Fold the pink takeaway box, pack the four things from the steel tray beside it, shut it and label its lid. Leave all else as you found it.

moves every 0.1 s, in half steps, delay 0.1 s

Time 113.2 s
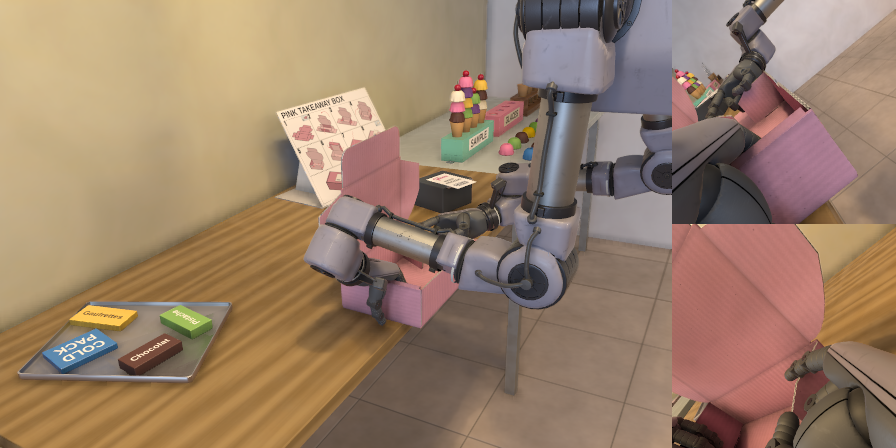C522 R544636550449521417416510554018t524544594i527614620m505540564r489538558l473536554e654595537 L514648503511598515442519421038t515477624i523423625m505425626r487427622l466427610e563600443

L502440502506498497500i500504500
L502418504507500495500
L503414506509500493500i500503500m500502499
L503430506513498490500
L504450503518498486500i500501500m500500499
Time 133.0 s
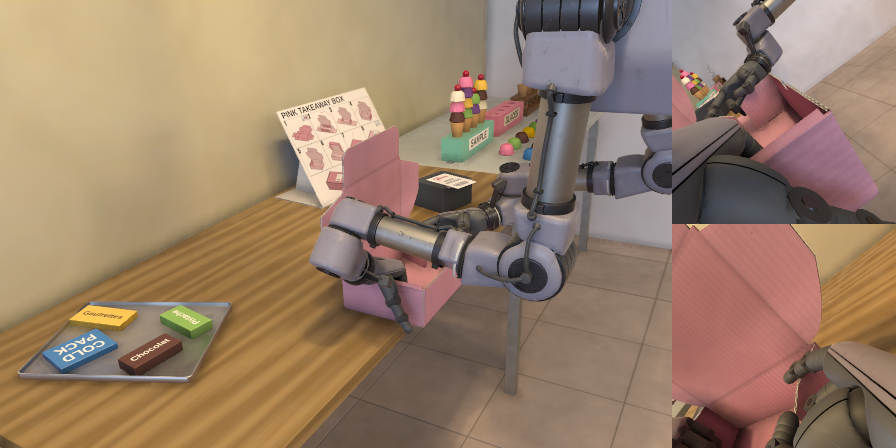C522 R544636551448522417417510555016t524544594i526610621m505541564r489538558l473536554e654595537 L518649508517597515444522420040t573506611i521451621m505451618r489452616l472452606e564599449

Li499514491m500512490r501508493
Li499512492m500511489r500506494l501503497
Li499507494m500510489r500503495l500502497
Li500503496m500508490r500502495l500502497
Li500497499m500505492r500501496l500502497
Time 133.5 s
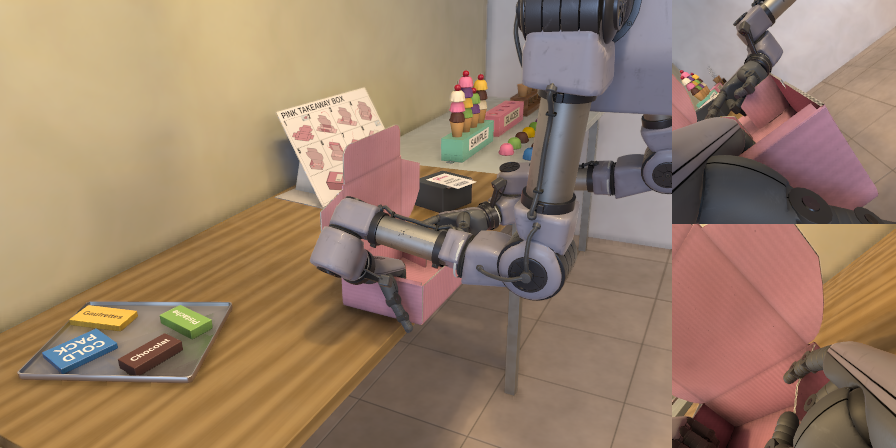C522 R544636551448522417417509555017t524544594i526610621m505541564r489538558l473536554e654595537 L518649509517597516444523421026t573506611i520464613m505464607r490463606l473459600e564599449

Li501493501m500502494r500501496
Li501493501m500500495r500501496
Li500499498m500500496r500502495
Li500505495m500500496r500504493
Li500506495m500501496r500506493
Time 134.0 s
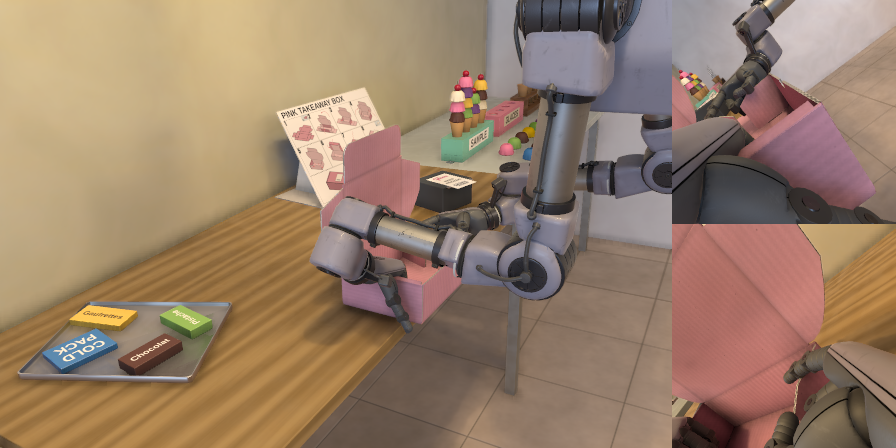C522 R544636551448522417417509555017t524544594i527610620m505541564r489538558l473536554e654595537 L518649509517597515443522421030t573506611i520459612m505461605r490463602l473460598e564599449

L499502496504498498500i500504497m500503496r500507492
L499504496505498495500i500505496m500504498r501508492
L499506496507498493500i500503498m500501503r500501501
L500506498507498493500i500503497m500500504r500500502
L500508498505498495500i500503497m500498505r500499502
